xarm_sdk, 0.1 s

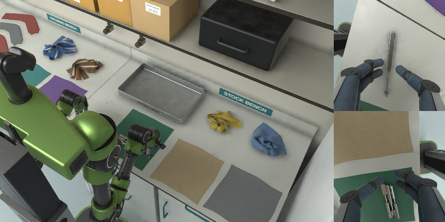R 393 -197 98, 1 0 -100, -100 8 -1, 21, tips 0 -20 146, 12 19 147, -12 19 146. L 403 265 42, -3 0 -100, 93 36 -2, 24, tips 0 21 145, 12 -19 146, -12 -20 147. Base. Camera -282 -729 1437, 53 35 -77, 54 -84 -1
right.set_servo_cartesian([392.6, -197.0, 97.7, -179.7, 0.1, -94.8])
right.set_gripper_position(145)
right.move_thumb(0.0, -19.9, 145.7)
right.move_index(11.5, 18.6, 146.7)
right.move_middle(-11.5, 18.7, 146.3)
left.set_servo_cartesian([403.3, 265.4, 41.9, -178.6, -0.4, 111.2])
left.set_gripper_position(160)
left.move_thumb(0.0, 21.1, 145.2)
left.move_index(11.5, -19.5, 146.3)
left.move_middle(-11.5, -20.0, 146.6)
base.move(0.0, 0.0, 0.0)

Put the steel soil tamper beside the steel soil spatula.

right.set_servo_cartesian([392.6, -197.2, 97.7, -179.7, 0.1, -94.8])
right.move_thumb(0.0, -19.8, 145.8)
right.move_index(11.5, 18.8, 146.6)
right.move_middle(-11.5, 18.8, 146.2)
left.set_servo_cartesian([402.6, 266.3, 23.7, -178.3, -0.4, 111.2])
left.set_gripper_position(158)
left.move_thumb(0.0, 20.5, 145.5)
left.move_index(11.5, -19.6, 146.3)
left.move_middle(-11.5, -19.4, 146.5)
base.move(0.2, 0.1, 0.0)
